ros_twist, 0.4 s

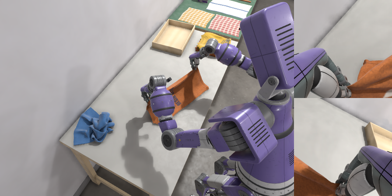R 588 -226 128, -17 -1 -98, 98 8 -17, 0, tips 15 38 125, 21 51 126, 4 52 126, -12 48 122. L 553 176 128, -18 -1 -98, -98 -8 18, 0, tips 16 -36 125, 21 -50 126, 5 -49 126, -12 -47 122. Base. Camera -52 651 1091, 50 -37 -78, -60 -80 0

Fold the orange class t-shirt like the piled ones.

right_twist: {linear: {x: -0.061, y: -0.005, z: 0.056}, angular: {x: -0.02, y: 0.13, z: 0.00}}
right_gripper: {position: 0.000}
right_thumb: {thumb_x: 0.000, thumb_y: 0.000, thumb_z: 0.000}
right_index: {index_x: 0.000, index_y: 0.000, index_z: 0.000}
right_middle: {middle_x: 0.000, middle_y: 0.000, middle_z: 0.000}
right_ring: {ring_x: 0.000, ring_y: 0.000, ring_z: 0.000}
left_twist: {linear: {x: -0.062, y: -0.005, z: 0.056}, angular: {x: -0.03, y: 0.14, z: 0.00}}
left_gripper: {position: 0.000}
left_thumb: {thumb_x: 0.000, thumb_y: 0.000, thumb_z: 0.000}
left_index: {index_x: 0.000, index_y: 0.000, index_z: 0.000}
left_middle: {middle_x: 0.000, middle_y: 0.000, middle_z: 0.000}
left_ring: {ring_x: 0.000, ring_y: 0.000, ring_z: 0.000}
cmd_vel: {linear: {x: 0.000, y: 0.000}, angular: {z: 0.000}}
